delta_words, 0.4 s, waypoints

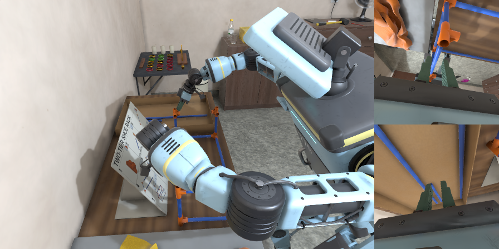R -71 665 1161, -45 89 -3, -3 -4 -100, 19. L -4 560 518, 47 88 2, -3 0 100, 22. Base. Camera 770, -2 55 83, 100 3 0

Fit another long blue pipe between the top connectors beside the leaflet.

R left 23 down 26 away 71 tipaway 2 ccw 4 tipleft 3 L left 1 B500500500
